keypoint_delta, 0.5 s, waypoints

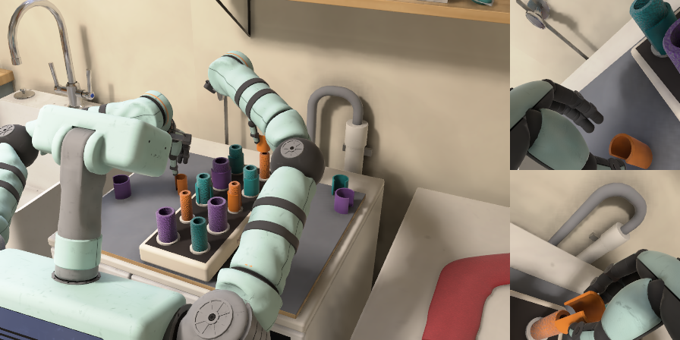R 16 579 1143, 0 100 0, 78 0 63, 25, tips 13 19 104, 18 58 105, 3 56 105. L -182 654 1147, 0 100 1, -24 1 -97, 41, tips 13 -13 105, 18 -66 105, 3 -66 105. Base. Camera 1591, 0 50 86, 100 1 0

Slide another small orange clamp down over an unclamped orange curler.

R500500500512500509488500490t501507499i500494499m500498499 L500509501503499503496499495t500500500i500500500m500500500 B500500500
